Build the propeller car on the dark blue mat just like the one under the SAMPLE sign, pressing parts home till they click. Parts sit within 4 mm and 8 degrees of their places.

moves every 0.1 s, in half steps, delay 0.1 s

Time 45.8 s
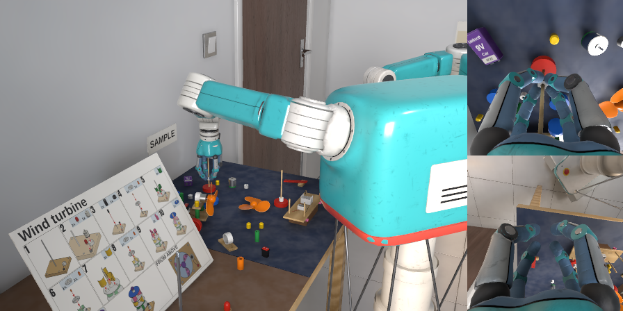C522 R597629587500600500410500456022t500482623i518500623m500518623r482500623e664567612 L475657605499600497585502553009t500508623i512500623m500486623r490500623e474573540

Lt500497498i495499498m499507497r504499498
Lt500499500i500500499m500500501r500500499
Lt500501500i501500500m500498500r498500500
Lt500503500i503500500m500497500r497500500
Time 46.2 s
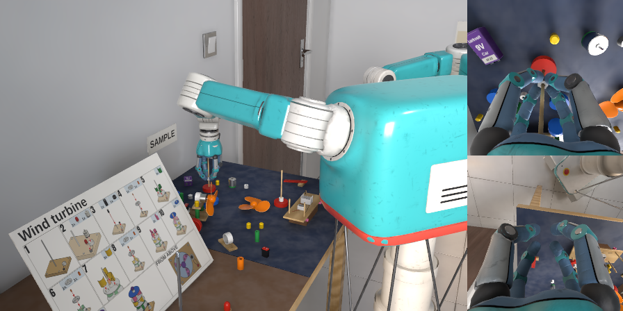C522 R597629587500600500410500456022t500482623i518500623m500518623r482500623e664567612 L475657604499600497585502553011t500509623i512500624m500485624r489500623e474573540

Lt500504500i504500500m500497499r496500500
Lt500504500m500497500
Lt500505500i501500500m500499500
Lm500502500
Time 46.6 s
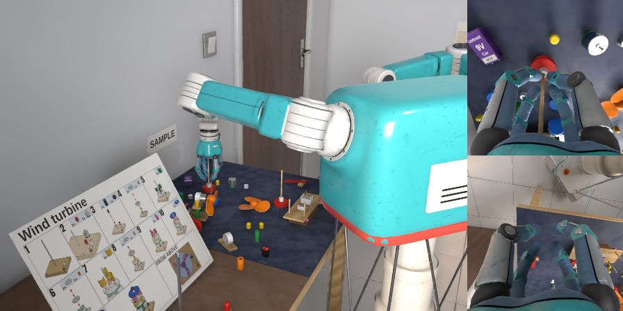C522 R597629587500600500410500456022t500482623i518500623m500518623r482500623e664567612 L475657604499600497585502553018t500512623i516500623m500482624r486500623e474573540

hold
Lr499500500
hold
hold
Lt500495500i494500500m500506500r504500501
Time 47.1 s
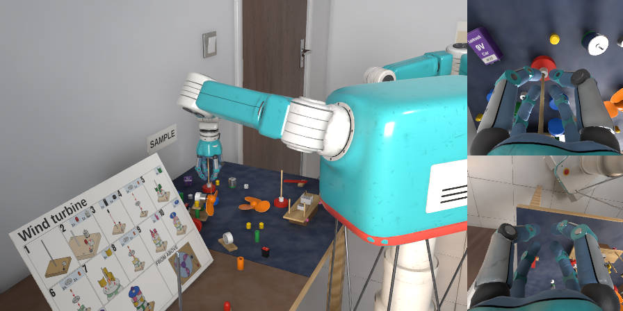C522 R597629587500600500410500456022t500482623i518500623m500518623r482500623e664567612 L475657604499600497585502553019t500516623i516500623m500483624r484500623e474573540

hold
Lt500495500i494500500m500506500r505500500
Lt500495500i494500499m500507499r507500499
Lt500495500i494500499m500507499r506500499
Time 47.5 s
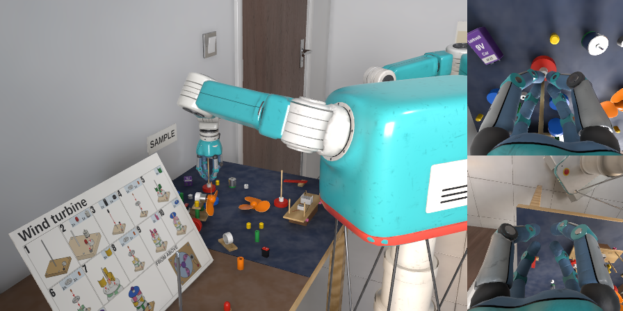C522 R597629587500600500410500456022t500482623i518500623m500518623r482500623e664567612 L475657604499600497585502553009t500511623i510500624m500489624r488500624e474573540

Lt500495500i494500500m500506500r506500500
Lt500495500i495500500m500506500r505500500
Lt500497498i496500497m500505497r504500497
Lt500491494i486500491m500515490r514500491
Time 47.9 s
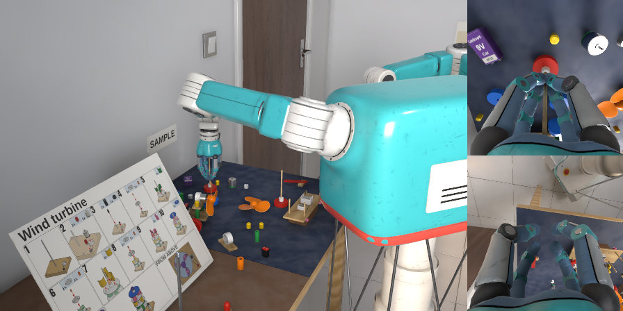C522 R597629587500600500410500456022t500482623i518500623m500518623r482500623e664567612 L475657605499600497585502553001t500507624i507500625m500493625r492500624e474573540

Lt500485489i478500484m500523483r521500484
Lt500483488i477500482m500524481r523500483
L501492498t500484489i477500483m500523482r522500484
L501472498
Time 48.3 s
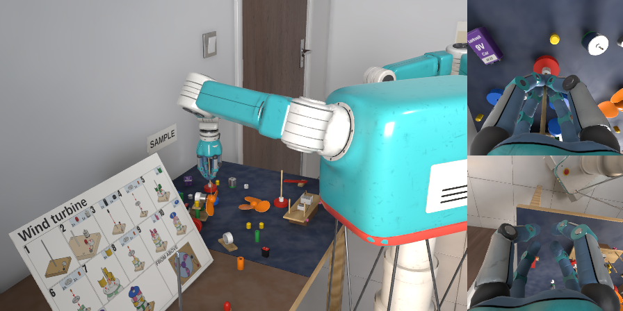C522 R597629587500600500410500456022t500482623i518500623m500518623r482500623e664567612 L475657604499600497585502553000t500506623i505500623m500495623r494500622e474573540

L506450499500504500500
L520440498500516500500
L533442498500528500500
L544456500500534500500
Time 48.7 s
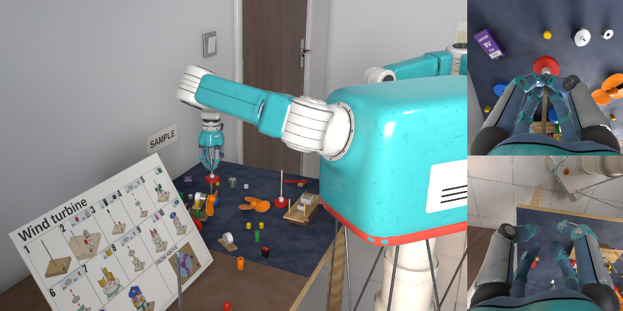C522 R597629587500600500410500456022t500482623i518500623m500518623r482500623e664567612 L477647604499600497589502546000t500506623i505500623m500495623r494500622e473568539

L552470499500536500500
L557482500500538500500
L560490500500538500500
L562496499500536500500
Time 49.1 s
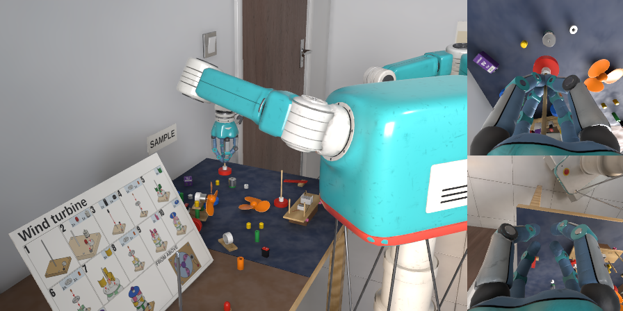C522 R597629587500600500410500456022t500482623i518500623m500518623r482500623e664567612 L488642605498600498598502520000t500506623i505500623m500495623r494500622e474563539

L562498499500536500500e517494517
L562498499500538500500e519494518
L564498498500538500500e519496518
L562496499501536498500e520496519
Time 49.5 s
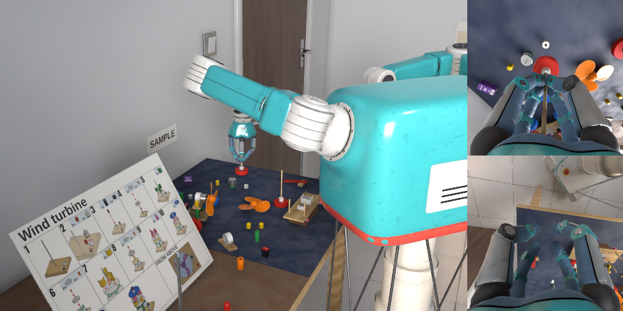C522 R597629587500600500410500456022t500482623i518500623m500518623r482500623e664567612 L502642605497600498600502492000t500506623i505500623m500495623r494500622e478562542

L562500499500536500500
L561504498500536500500
L560510500500538500500
L558516498500538500500
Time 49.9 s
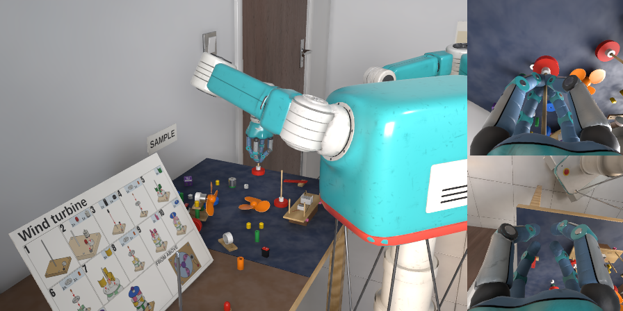C522 R597629587500600500410500456022t500482623i518500623m500518623r482500623e664567612 L515643605497600499594502465000t500506623i505500623m500495623r494500622e482562547

L557520500500536500500
L554522500500534500500
L551520498500532500500
L542516499502528501500
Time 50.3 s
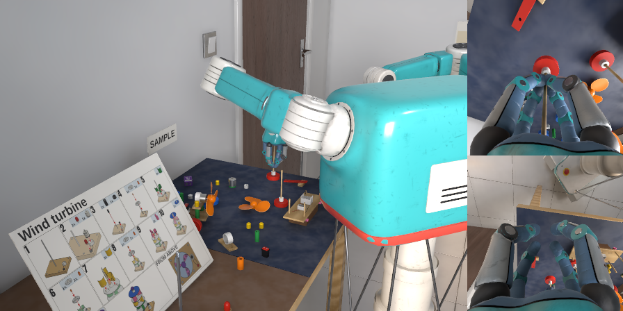C522 R597629587500600500410500456022t500482623i518500623m500518623r482500623e664567612 L527648605497600500581502441000t500506623i505500623m500495623r494500622e488565551

L531512500502520501500
L516504500500510500500
hold
hold
